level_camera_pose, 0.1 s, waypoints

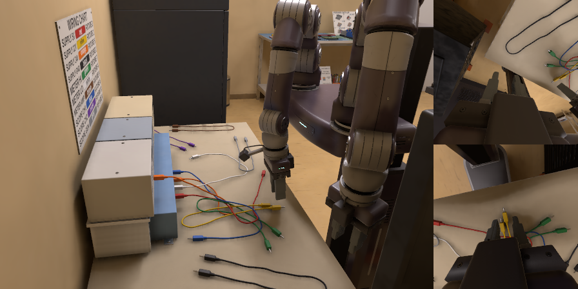R 187 549 846, 14 99 2, 15 0 -99, 30. L 266 458 538, 7 98 19, -55 -12 82, 32. Base. Camera 1415, 1 43 90, 100 -1 0
R547637462514599502515500401030 L567615385507598519445488582032 B500500500

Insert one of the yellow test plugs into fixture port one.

R547640462515599502515499401030 L566615385507598519445488583032
